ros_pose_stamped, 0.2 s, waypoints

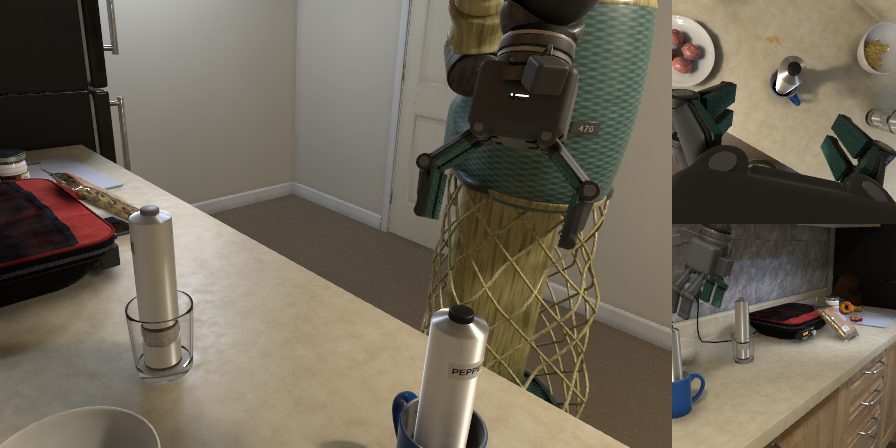R 850 -380 261, 32 -16 -93, -47 -89 0, 112. Camera 1273 -526 434, -93 1 -38, -1 100 5
pose: {position: {x: 0.8504, y: -0.3802, z: 0.2606}, orientation: {x: 0.954, y: -0.236, z: 0.178, w: 0.041}}
gripper: {position: 0.1120}

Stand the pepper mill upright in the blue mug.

pose: {position: {x: 0.8443, y: -0.3754, z: 0.2722}, orientation: {x: 0.955, y: -0.235, z: 0.174, w: 0.046}}
